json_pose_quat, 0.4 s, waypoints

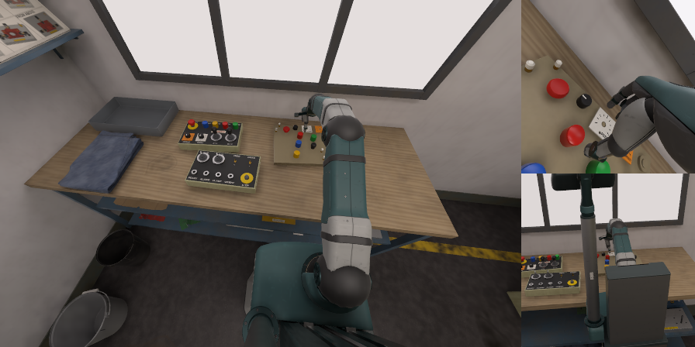R 816 6 98, 0 -6 -100, 100 8 -1, 47, tips 15 4 124, 15 89 125, 6 44 74. Base. Camera 12 179 747, 57 5 -82, 9 -100 0
{"arm": {"position": [0.816, 0.006, 0.098], "rotation": [0.021, 0.679, 0.734, -0.024], "gripper": 0.047, "thumb": [0.015, 0.004, 0.124], "index": [0.015, 0.089, 0.125], "middle": [0.006, 0.044, 0.074]}, "base": [0.000, 0.000, 0.000]}

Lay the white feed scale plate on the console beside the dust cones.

{"arm": {"position": [0.856, -0.026, 0.075], "rotation": [0.027, 0.688, 0.725, -0.025], "thumb": [0.015, 0.005, 0.124]}}
